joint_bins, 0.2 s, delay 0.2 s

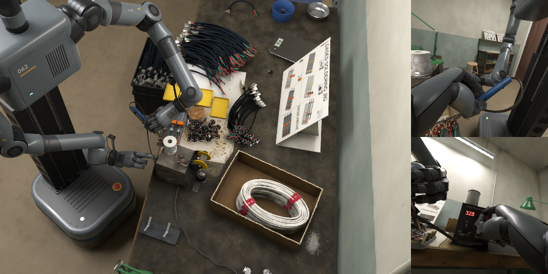R joints 2 1 -69 60 58 55 -23, 405 149 789, 68 59 -44, 58 -6 81, 0, tips 35 77 94, 30 110 120, 6 40 64, -13 37 60. L joints 4 61 -32 90 125 -81 -62, 293 255 852, -64 -39 -67, -34 92 -21, 12, tips 17 -32 123, 25 -61 124, 6 -61 124, -14 -60 121. Torso joints 767. Base. Camera 1079 -409 2322, -32 44 -84, 76 64 4

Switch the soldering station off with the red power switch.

128 128 128 128 128 128 128 0 128 128 128 128 128 128 128 128 128 128 128 128 131 127 129 129 128 128 131 0 128 128 128 128 128 128 128 128 128 128 128 128 128 128 128 128
